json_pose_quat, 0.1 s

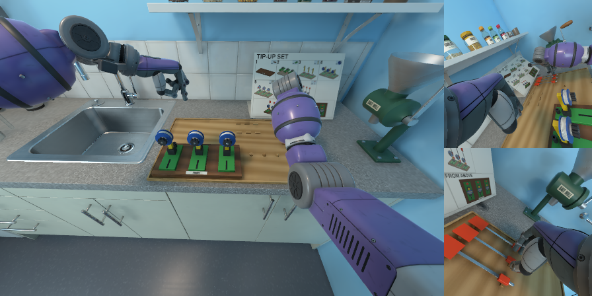R 631 -282 54, 1 -1 -100, 2 -100 1, 22, tips 15 28 124, 23 65 125, 6 66 125, -10 40 66. L 582 132 227, 15 -33 -93, -61 71 -35, 0, tips 21 -44 80, 17 -48 125, 6 -44 74, -10 -40 66. Base. Head 2 44. Camera 163 3 425, 72 3 -69, 4 -100 0
{"right": {"position": [0.631, -0.282, 0.054], "rotation": [0.005, 1.000, 0.008, 0.006], "gripper": 0.022, "thumb": [0.015, 0.028, 0.124], "index": [0.023, 0.065, 0.125], "middle": [0.006, 0.066, 0.125], "ring": [-0.010, 0.040, 0.066]}, "left": {"position": [0.582, 0.132, 0.227], "rotation": [0.016, -0.331, 0.926, -0.182], "gripper": 0.000, "thumb": [0.021, -0.044, 0.080], "index": [0.017, -0.048, 0.125], "middle": [0.006, -0.044, 0.074], "ring": [-0.010, -0.040, 0.066]}, "base": [0.000, 0.000, 0.000], "head": [0.036, 0.766]}

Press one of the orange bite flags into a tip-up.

{"right": {"position": [0.632, -0.284, 0.052], "rotation": [0.001, 1.000, 0.004, 0.001], "thumb": [0.015, 0.029, 0.124], "index": [0.023, 0.065, 0.126], "middle": [0.007, 0.066, 0.126]}, "left": {"position": [0.582, 0.133, 0.228], "thumb": [0.022, -0.044, 0.081], "index": [0.017, -0.048, 0.124], "middle": [0.006, -0.044, 0.075], "ring": [-0.010, -0.041, 0.066]}}
